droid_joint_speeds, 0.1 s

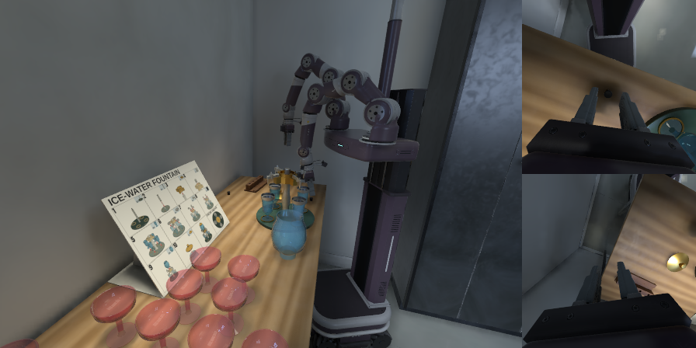R joints 49 15 32 111 0 23 -57, 266 -428 240, -1 1 -100, -13 99 1, 31. L joints -53 47 45 82 28 19 11, 212 -67 51, -23 6 -97, 25 97 0, 40. Torso joints 842. Base. Camera 622 1030 507, -12 -95 -30, -99 12 1

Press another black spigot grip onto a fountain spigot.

[0.00, 0.00, 0.00, 0.00, 0.00, 0.00, 0.00, 0.67, 0.03, 0.25, 0.00, -0.21, 0.03, -0.03, -0.06, 0.57, 0.000, 0.000, 0.000, 0.00]
